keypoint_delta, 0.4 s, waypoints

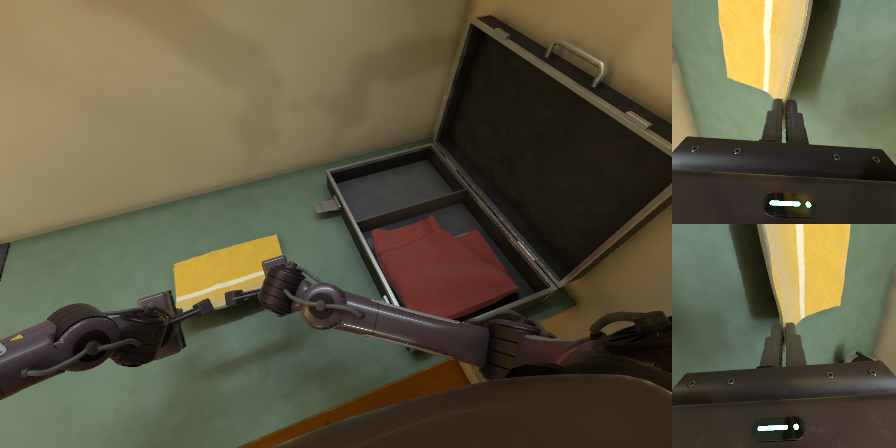R -126 670 351, -19 85 50, -30 -53 79, 4. L -335 671 273, -18 85 50, 30 53 -79, 4. Base. Head -20 52. Camera 760, 0 79 61, 100 0 0

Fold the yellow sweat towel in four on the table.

R513533464499497504502502496 L514532464498497504501502497 B500500500
